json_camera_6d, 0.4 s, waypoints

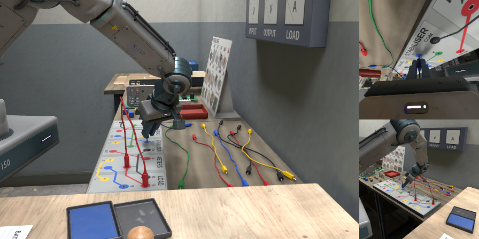R -87 34 1007, -36 62 70, -80 19 -57, 11. Base. Camera 354, -1 -96 -26
{"arm": {"position": [-0.087, 0.034, 1.007], "rotation": [0.485, 0.764, -0.425, -0.799, 0.190, -0.571], "gripper": 0.011}, "base": [0.000, 0.000, 0.000]}

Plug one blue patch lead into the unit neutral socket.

{"arm": {"position": [-0.087, 0.045, 1.010], "rotation": [0.485, 0.764, -0.426, -0.799, 0.190, -0.571], "gripper": 0.007}, "base": [0.000, 0.000, 0.000]}
